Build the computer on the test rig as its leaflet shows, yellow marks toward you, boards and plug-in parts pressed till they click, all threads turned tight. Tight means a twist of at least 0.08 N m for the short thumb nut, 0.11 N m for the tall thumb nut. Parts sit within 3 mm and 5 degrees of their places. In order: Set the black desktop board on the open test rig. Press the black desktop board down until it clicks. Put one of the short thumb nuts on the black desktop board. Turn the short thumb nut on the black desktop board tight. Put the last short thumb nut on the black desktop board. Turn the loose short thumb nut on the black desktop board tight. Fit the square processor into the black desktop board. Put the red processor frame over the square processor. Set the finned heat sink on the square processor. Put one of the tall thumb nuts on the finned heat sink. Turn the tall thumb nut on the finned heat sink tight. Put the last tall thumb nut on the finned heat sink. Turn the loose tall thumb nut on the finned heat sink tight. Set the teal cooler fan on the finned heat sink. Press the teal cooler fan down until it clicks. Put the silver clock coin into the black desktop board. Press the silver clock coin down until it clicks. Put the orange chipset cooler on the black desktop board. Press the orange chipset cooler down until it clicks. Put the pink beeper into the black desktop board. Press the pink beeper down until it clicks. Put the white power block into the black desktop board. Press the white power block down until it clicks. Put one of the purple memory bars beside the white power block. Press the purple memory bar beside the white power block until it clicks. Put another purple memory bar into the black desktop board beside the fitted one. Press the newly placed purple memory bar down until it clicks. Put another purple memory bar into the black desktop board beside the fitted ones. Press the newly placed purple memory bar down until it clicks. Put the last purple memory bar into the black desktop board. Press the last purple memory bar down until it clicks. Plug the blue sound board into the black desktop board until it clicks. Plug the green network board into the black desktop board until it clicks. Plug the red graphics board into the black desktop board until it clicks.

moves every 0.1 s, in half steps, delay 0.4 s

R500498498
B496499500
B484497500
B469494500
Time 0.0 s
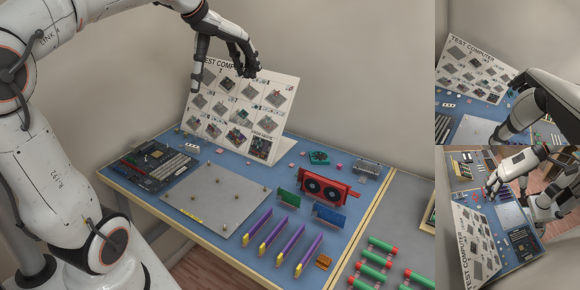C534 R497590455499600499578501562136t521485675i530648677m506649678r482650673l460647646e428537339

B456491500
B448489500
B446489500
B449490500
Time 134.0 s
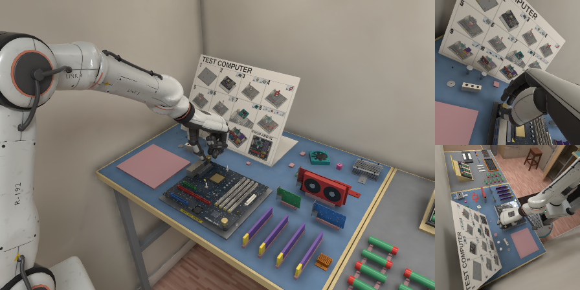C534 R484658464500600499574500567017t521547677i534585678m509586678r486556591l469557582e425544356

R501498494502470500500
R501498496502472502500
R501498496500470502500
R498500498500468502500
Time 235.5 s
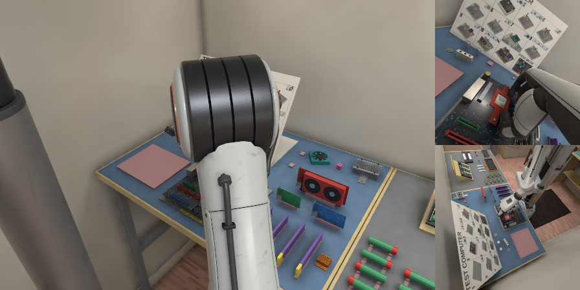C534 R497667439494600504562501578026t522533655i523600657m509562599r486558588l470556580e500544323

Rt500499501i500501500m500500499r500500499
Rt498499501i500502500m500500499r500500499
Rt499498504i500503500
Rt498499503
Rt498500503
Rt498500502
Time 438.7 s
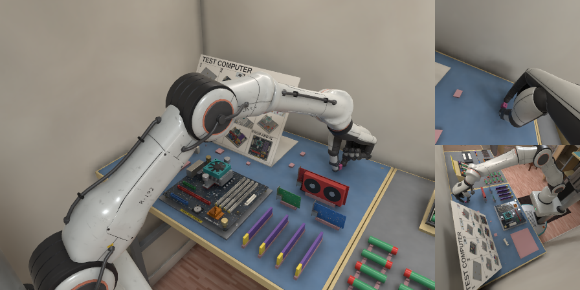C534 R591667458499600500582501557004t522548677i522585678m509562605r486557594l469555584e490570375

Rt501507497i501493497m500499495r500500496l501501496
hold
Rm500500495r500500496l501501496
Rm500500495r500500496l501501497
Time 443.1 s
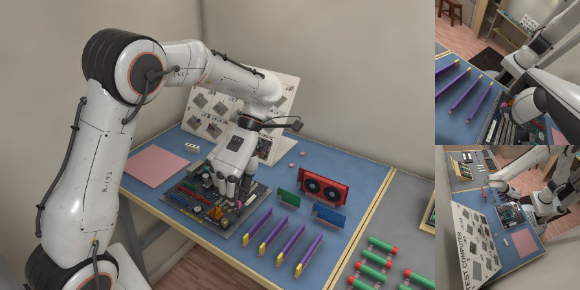C534 R506658406499600497436497423000t522551676i523581678m509564589r486561579l469560572e464549367

hold
hold
hold
hold
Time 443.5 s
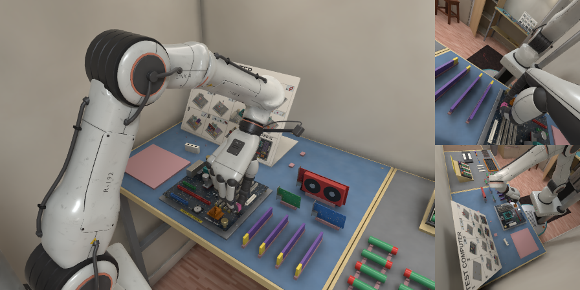C534 R506658406498600498436497423000t522551676i523581678m509564589r486561579l469560572e464548367

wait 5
R498506498500500502500
R498512498
R500514498
R500510498
hold
R498500498
hold
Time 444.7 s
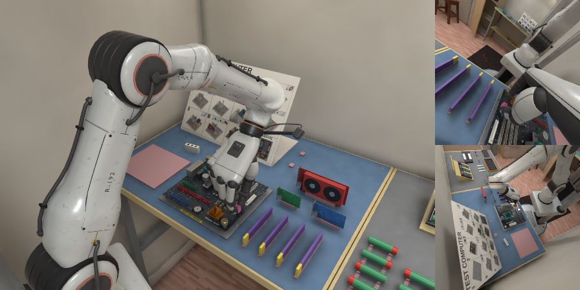C534 R506661406497600497436496423000t522551676i523581678m509564589r486561579l469560572e465549368

hold
Rt501505499i500495499
Rt500502500i500498500
Rt500499500i500501500
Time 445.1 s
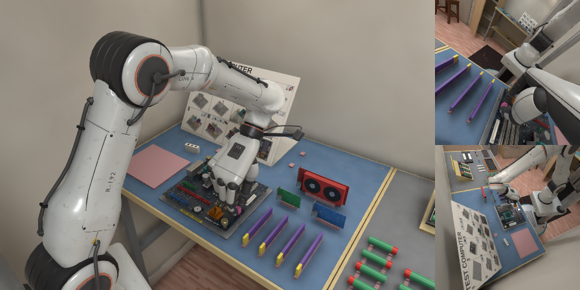C534 R506661406497600498436496423000t522551676i523581678m509564589r486561579l469560572e465549368

Rt500499500
Rt500498500i500502500
hold
Ri500501500
Ri500501500m500500503r500499502l500499502
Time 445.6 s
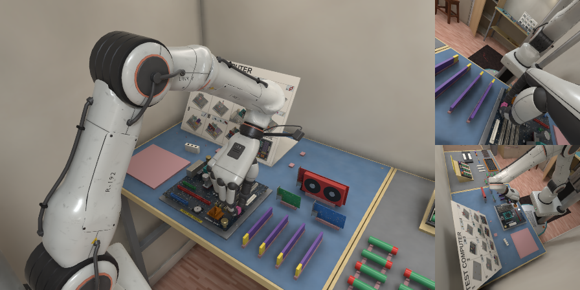C534 R506661406497600498436496423002t522550676i523582678m509564589r486561579l469560572e465549368

Rt500499500i499502500m500498509r500500505l501496504
Ri499502500m500499506r500498505l500498506
R498496498t500498500m500497507r500497509l501499504
R498486498m500498506l500501505
R498474500r500499506l501499506
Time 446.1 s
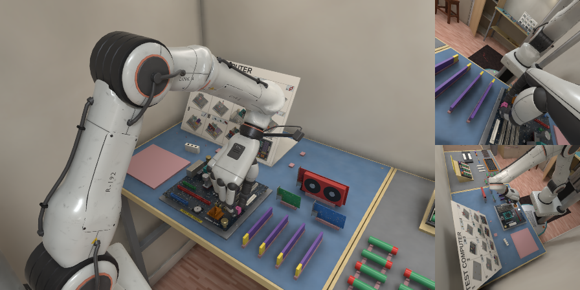C534 R506661406497600497436496423004t522549676i523584678m509564591r486561581l469559573e465549368

R493466505m499500503l501499505
R488466510m499501503r500500502l501499503
R486476509r500499502
R488486508m500501502
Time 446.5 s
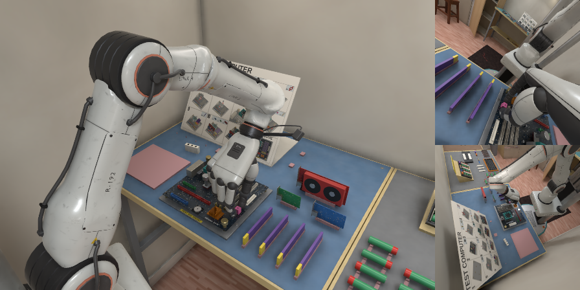C534 R505660406497600498436496424005t521547676i522586678m510561601r486558590l469557580e464549367

R493492503
R498496500
Rm500500501
hold
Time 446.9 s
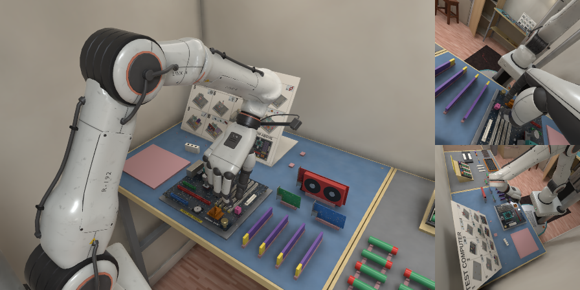C534 R503654408497600498436497423005t522547676i522586678m509561604r486557594l470556584e462547366

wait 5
R508500490502498498500t500501500i500498500
R518504483503498497500t500504500i501496500
R516508485503500497500i501495500
R508512490t500504500i501495500
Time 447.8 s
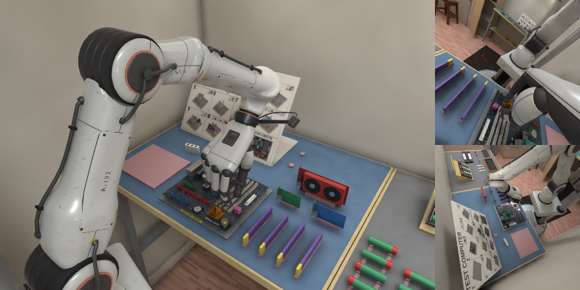C534 R503653408497600498436496423005t522547676i522586678m509562606r486557594l470556584e462547366

Rt500504500i500495500
R500502498i500495500
Rt499504500i500495500
R498500498t500504500i501496500
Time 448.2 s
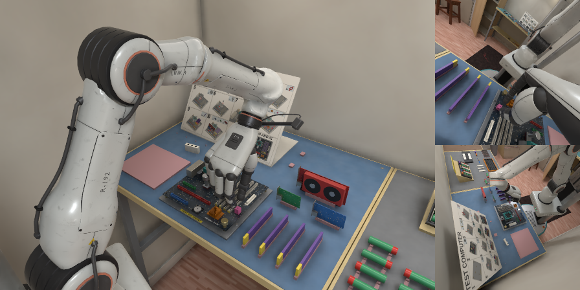C534 R506655406499600499436499423000t522550676i523581678m509562606r486557594l470556584e463547365

R498510498t500504500
R498520498t500504500i500498500
R500520498t500504498i500494498m500500499r500500499
R500518498502500498500t502517494i503480493m500500496r500501497l500500498
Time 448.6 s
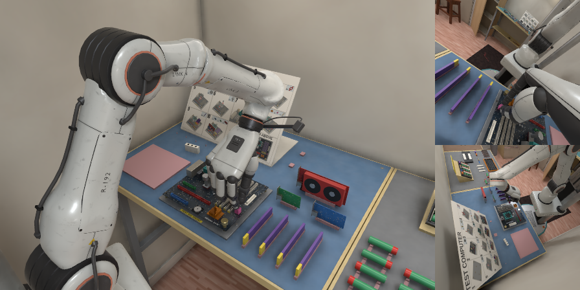C534 R506656406499600499436499423000t521555676i523576679m509562606r486557594l470556584e463547365

R500524498t502516495i503483494r500500496l500500497
R502528500t502517495i503484494m500500496r500500496l501500496
R502534500i503484494m500500496r500501496l501501497
R502538500i503485494
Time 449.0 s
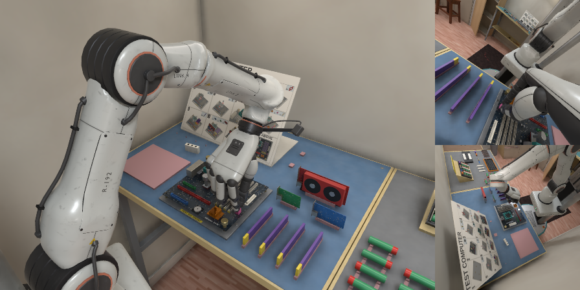C534 R506658406499600499436499423000t521556677i523574678m509562605r486557593l470556584e463548366

Rt502519493i503483493m500500498l500501498
Rt502520493i503482493m500500499r499501499
Rt502522492i503480492m500500498r499501498
R504540499t502523491i503479491
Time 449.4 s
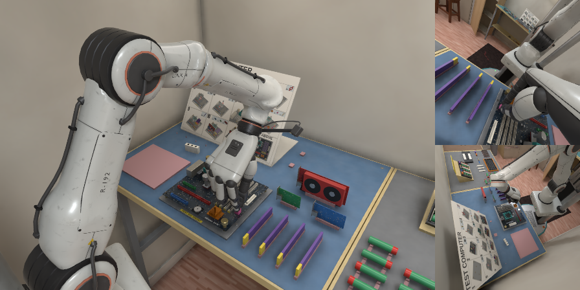C534 R505658406500600500435500424000t521557677i524572678m509562599r486558588l470556580e463547366

R504538499i503479491
R504528499t501515494i501487494m500500502r500500501l501500501
R504516499t500500498i499504499m500500506r500500503l500500502
R507500497t498489500i496515501m500500508r500501505l500500504
R502486500t500488501i497517501m500500506
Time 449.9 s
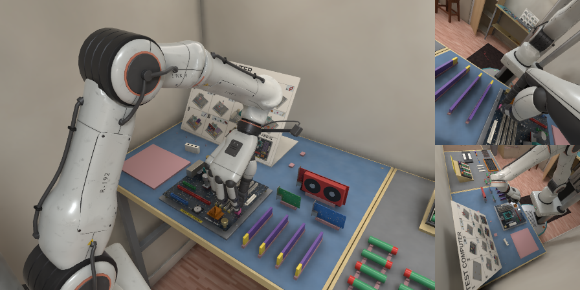C534 R505658406500600500435500424000t522557677i524572678m509562597r486559586l470557578e463548366

R500478498i497516501r500500503l500500502
R498478498i498506500r500499502l500499502
R500488498500500500500t500499500i499500500
Ri500498500r500499501l501499501
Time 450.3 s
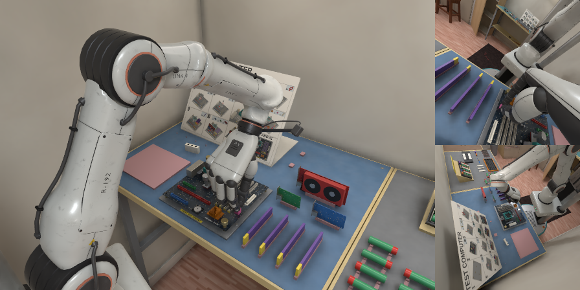C534 R506658406500600500436499423000t521551676i524580678m509562604r486559590l469557581e463548365

R498500498r500499501l501499501
Rr500499501
R498496498t500497500i500502500
R500482500t500492500i499508500
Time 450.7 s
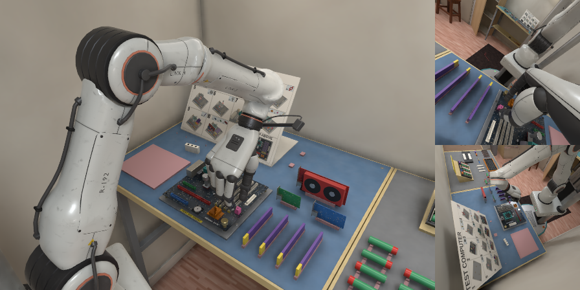C534 R506654406500600500436500423009t521545677i522589678m509562605r486558593l469556584e462547364

R497466503500496500500t500487500i499513500
R487460522500488500500t500484500i499517500
R476464546500476500500t500487500i500513500
R464478570500464500500t500492500
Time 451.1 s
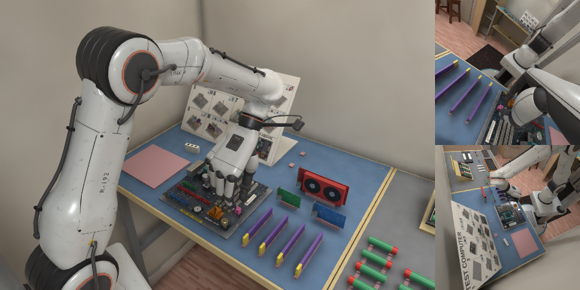C534 R506654406500600500436499423011t521543677i522589678m509562605r486557594l470555585e462546364

R457490585500454500500
R454498588500448500500i500501500
R454500588500444498500
R457500585500442498500
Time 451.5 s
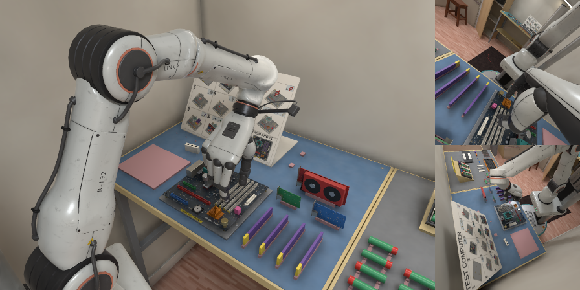C534 R502646413499600500447500415037t521526677i521608678m509562605r486557594l470555585e458547367

R458498581502440500500
R460498579502440500500
R460498579502440500500
R460500579502440498500
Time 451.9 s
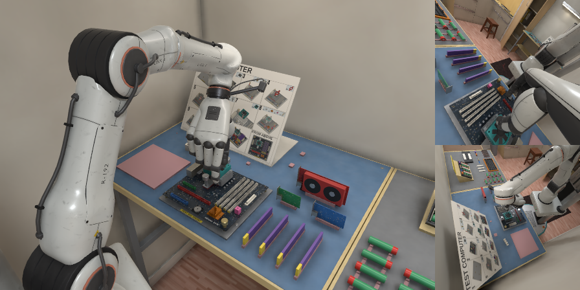C534 R492646433500600499484499401040t521524677i521609678m509562605r486557594l470555585e453551378

R458500581504438499500
R457498583504440501500
R459498585502442500500
R456502587502444500500
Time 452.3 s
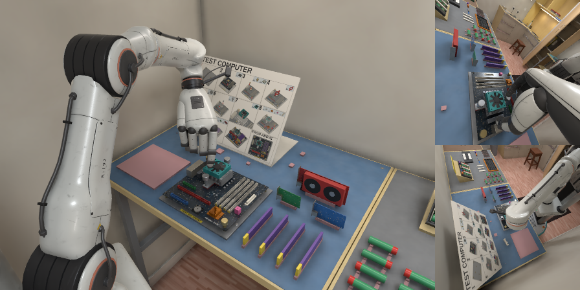C534 R483646450499600498529499404040t521524677i521609678m509562605r486557594l470555585e445554385

R457510585504448499500
R467526568504458499500
R474540552504468501500
R488538526504480501500
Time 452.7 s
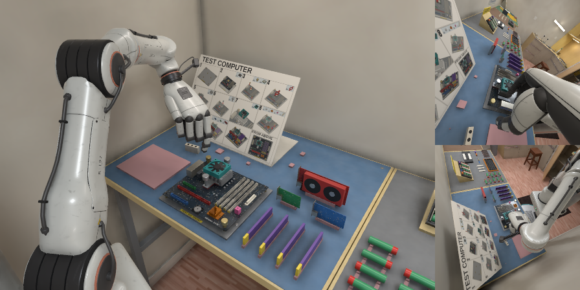C534 R475646466499600498564499423040t521524677i521609678m509562605r486557594l470555585e440557390

R496530509504488501500
R500514500504494501500
hold
hold
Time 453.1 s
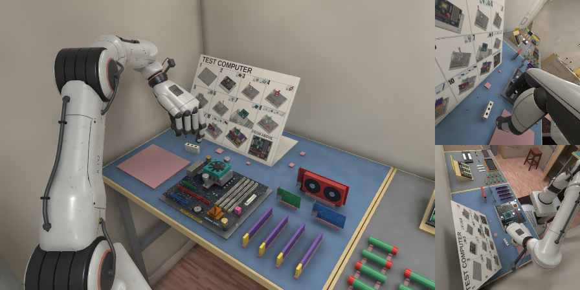C534 R467652482500600498585499448040t521524677i521609678m509562605r486557594l470555585e435562395

hold
hold
hold
R503498497
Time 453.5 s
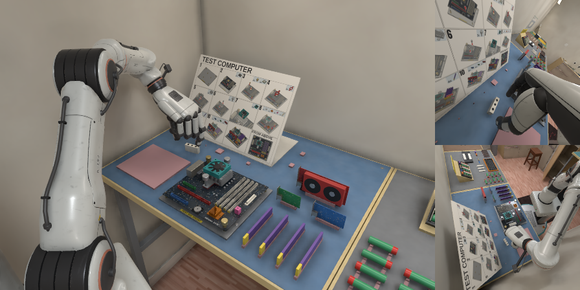C534 R466656483500600499588500453040t521524677i521609678m509562605r486557594l470555585e434562395

hold
hold
hold
hold
hold
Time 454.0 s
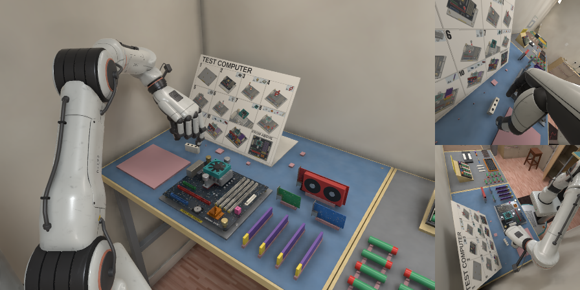C534 R466656483500600499588500453040t521524677i521609678m509562605r486557594l470555585e434562395

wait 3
R508510510
R516522522
R516532520
R508536510
R502534502
R500524500
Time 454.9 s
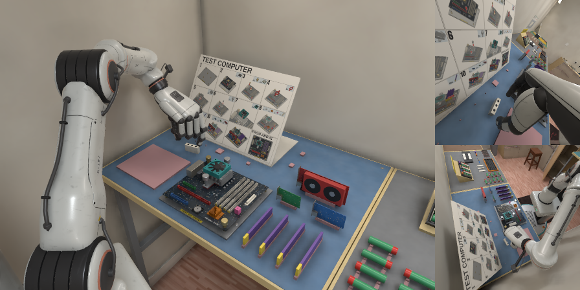C534 R468658486500600499588500453040t521524677i521609678m509562605r486557594l470555585e435565398

R498512498
hold
hold
hold
